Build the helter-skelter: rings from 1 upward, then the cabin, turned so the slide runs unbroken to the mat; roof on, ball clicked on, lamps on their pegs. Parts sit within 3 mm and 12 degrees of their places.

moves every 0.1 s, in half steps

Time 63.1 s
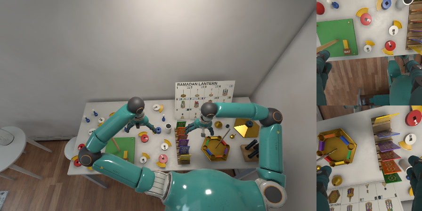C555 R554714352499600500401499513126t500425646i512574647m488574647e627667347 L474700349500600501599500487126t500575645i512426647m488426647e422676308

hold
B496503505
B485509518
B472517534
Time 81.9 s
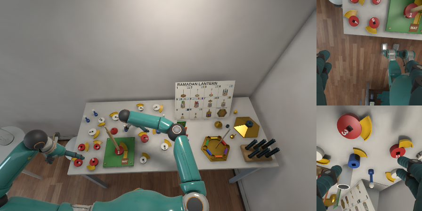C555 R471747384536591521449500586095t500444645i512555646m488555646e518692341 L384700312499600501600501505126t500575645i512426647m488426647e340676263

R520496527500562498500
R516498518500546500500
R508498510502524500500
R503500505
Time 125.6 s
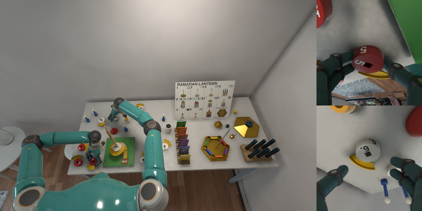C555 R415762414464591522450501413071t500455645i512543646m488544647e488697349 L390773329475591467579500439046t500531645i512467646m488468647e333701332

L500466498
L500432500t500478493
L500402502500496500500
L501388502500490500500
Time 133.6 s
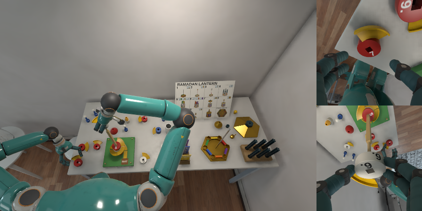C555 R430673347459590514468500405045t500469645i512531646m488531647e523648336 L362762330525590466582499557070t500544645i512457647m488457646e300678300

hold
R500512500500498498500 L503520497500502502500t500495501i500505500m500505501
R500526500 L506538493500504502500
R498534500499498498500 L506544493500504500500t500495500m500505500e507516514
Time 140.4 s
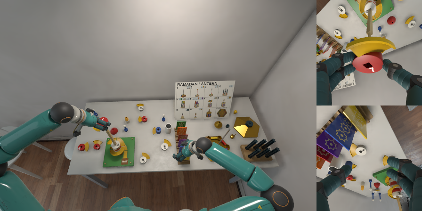C555 R526727331465591523447501415060t500461645i512538646m488538647e597663263 L429672346524591535419499558043t500529645i512469646m488469646e355640286

hold
hold
hold
L499512498498500500500
L495526497496500499500
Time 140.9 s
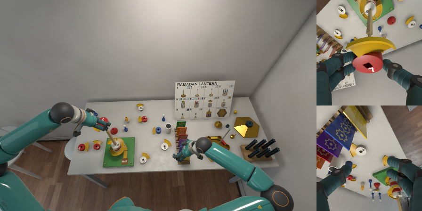C555 R526727331465591523447501415060t500461645i512538646m488538647e597663263 L429673346524591535419499558043t500529645i512469646m488469646e355640286

L495532497
L499530498
L500536498
L500544500
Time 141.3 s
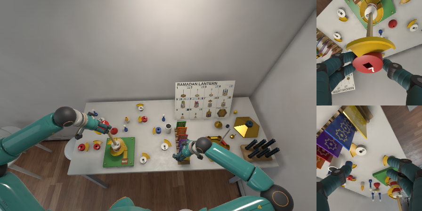C555 R526727331465591523447501415060t500461645i512538646m488538647e597663263 L429680346524591533419500559043t500529645i512469646m488469646e353643286

L500550502
L500552502
L500552500
L500552500
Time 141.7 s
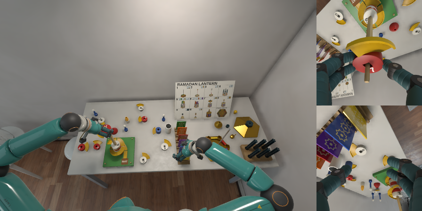C555 R526727331465591523447501415060t500461645i512538646m488538647e597663263 L429691346524591533419500559043t500529645i512469646m488469646e351647287

L498560500
L498572500e493516502
L498586500e492524506
L498592500e495530511
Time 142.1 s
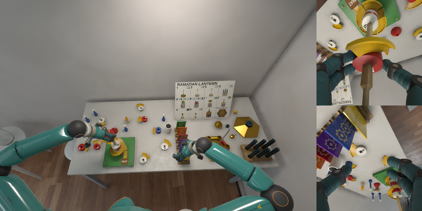C555 R526727331465591523447501415060t500461645i512538646m488538647e597663263 L429706345525591533419501559043t500529645i512469646m488469646e349651288

L498598500
L500596500
L500592500
L498586500
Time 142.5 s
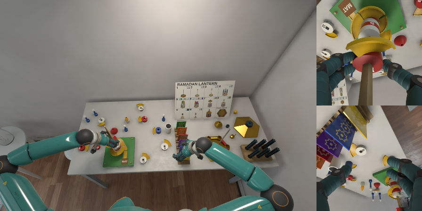C555 R526727331465591523447501415060t500461645i512538646m488538647e597663263 L429727345525591533419501559043t500529645i512469646m488469646e349660292

L498570500
L498548500
L498526500t500480494
hold
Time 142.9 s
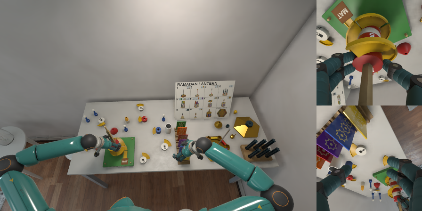C555 R526727331465591523447501415060t500461645i512538646m488538647e597663263 L429738345526591533419501559043t500529645i512469646m488469646e349665294

hold
hold
L500502500t500490497i500510498m500509498
Lt500501500i500501500m500501500
Lt500501500i500498500m500498500
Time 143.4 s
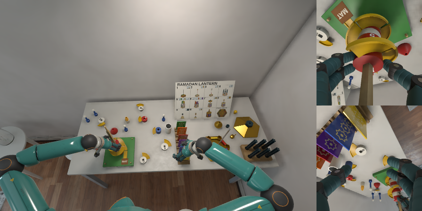C555 R526727331465591523447501415060t500461645i512538646m488538647e597663263 L429738345526591533419501559046t500531645i512468646m488468646e349665294

Lt500502500i500497500m500497500
L498498501t500503500i500496500m500496500
L498492500t500509500i500492500m500492500
L492466490t500512500i500490500m500488500e495478486
L488440474t500509500i500493500m500492500e486464472
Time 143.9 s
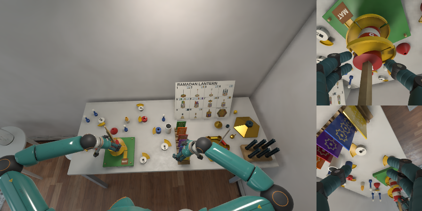C555 R526728331465591523447501415060t500461645i512538646m488538647e597663263 L428735344525591533419501559060t500538645i512461646m488460647e348663292

L493434451m500497500e480464464
L514450431500504500500e488470474
L562482437500508500500e523482518
L608512454500510500500e569496566
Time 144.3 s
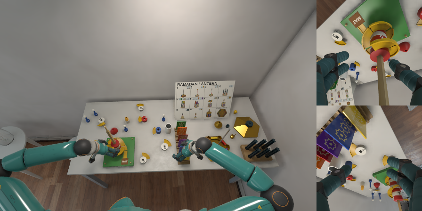C555 R526727331465591523447501415060t500461645i512538646m488538647e597663263 L433725332527591533421501561068t500543645i512458646m488457647e348657289

L631528469500512502500e598508589
L636530483500512500500e613516587
L631534501500512498500e618524575
L629538520502510499500e623524562
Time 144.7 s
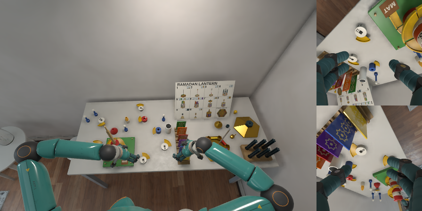C555 R526727331465591524447501415060t500461645i512538646m488538647e597663263 L461731328529591530427501568068t500543645i512458646m488457647e371660307

L624546540502510500500
L618544557502510499500
L613548568500510498500
L606552573500510498500e605550517
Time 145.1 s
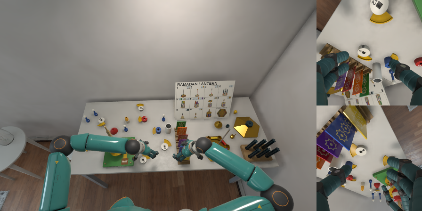C555 R526728331465591523447501415060t500461645i512538646m488538647e597663263 L487741338531591528432500573068t500543645i512458646m488457647e396669316

L594566570502508499500
L578580560502506499500
L550582541502504499500
L523568524502502499500
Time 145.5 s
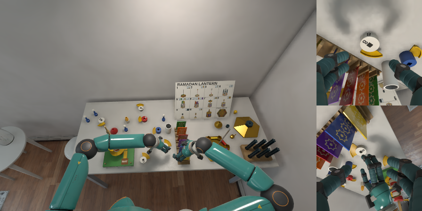C555 R526728331465591523447501415060t500461645i512538646m488538647e597663263 L504757349532591527435500576068t500543645i512458646m488457647e415682316

L505540512
hold
L499502504
hold
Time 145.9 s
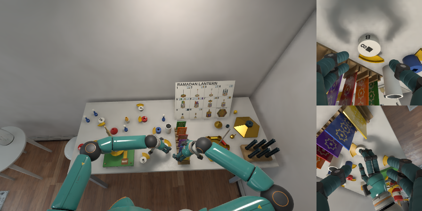C555 R526727331465591523447501415060t500461645i512538646m488538647e597663263 L505762351533590528436500577068t500543645i512458646m488457647e417686316

hold
L503518505t500496500i500504500m500504500
L506538508500502500500t500495500i500505500m500505500
L507544506t500495500i500505500m500505500
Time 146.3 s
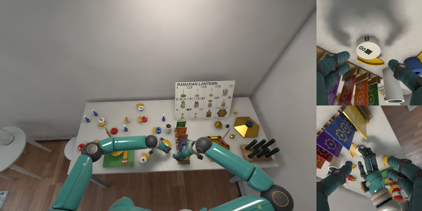C555 R526727331465591523447501415060t500461645i512538646m488538647e597663263 L506766352533590527436500577063t500540645i512460646m488459647e419689316

L503538503t500495500i500505500m500505500
L502530500t500495500i500505500m500505500
L500524500t500495500i500505500m500505500
L500512502t500495500i500505500m500505500
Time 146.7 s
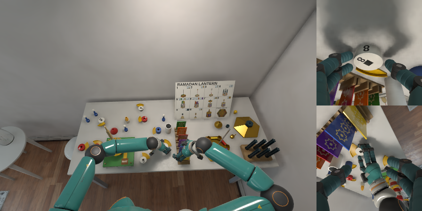C555 R526727331465591523447501415060t500461645i512538646m488538647e597663263 L507773352533590527436500577052t500535645i512466646m488465647e420694315

Lt500495500i500505500m500505500
L500502500t500496500i500505500m500505500
Lt500496500i500505500m500505500
Lt500501500i500499500m500505500
Lt500496499i500503499m500503499
Lt500487497i500509498m500509498
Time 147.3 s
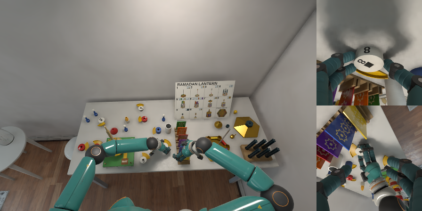C555 R526728331465591523447501415060t500461645i512538646m488538647e597663263 L507773352533590527436500577045t500532645i512469646m488470647e420694315

Lt500478493i500516496m500514496
Lt500478493i500517496m500516496
Lt500478493i500518496m500517495
L500494500
L500464500
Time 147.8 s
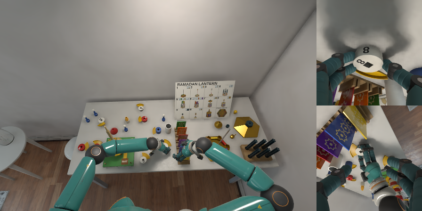C555 R526728331465591523447501415060t500461645i512538646m488538647e597663263 L507773352533590527436500577042t500529645i512470646m488471646e420694315

L500428500e490448508
L498398500500502500500
L491382494500508500500
L471380485500524500500
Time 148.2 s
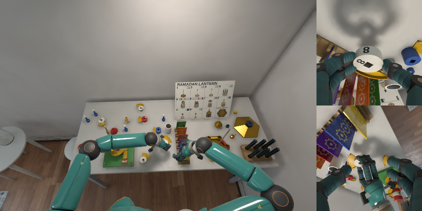C555 R526727331465591523447501415060t500461645i512538646m488538647e597663263 L506753352534590527438500579041t500529645i512470646m488471646e416681316

L449384473500538500500
L432394465500550500500
L425402460500558502500
L422404457498560501500
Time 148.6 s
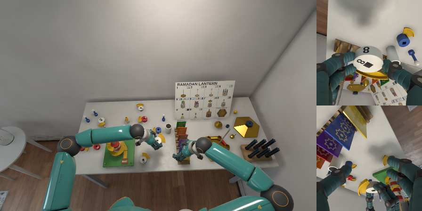C555 R526727331465591523447501415060t500461645i512538646m488538647e597663263 L492730345540590515468498595041t500529645i512470646m488471646e397670316

L424404457498560500500
L421406459498562500500
L421406459498562501500
L423406459500562502500
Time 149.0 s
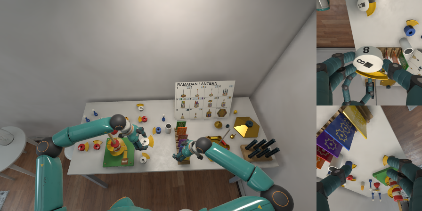C555 R526727331465591523447501415060t500461645i512538646m488538647e597663263 L475710336542591497511499599041t500529645i512470646m488471646e381664312

L425406460500562500500
L423406459498560500500
L423404459498560501500
L426406458498560501500e486464482
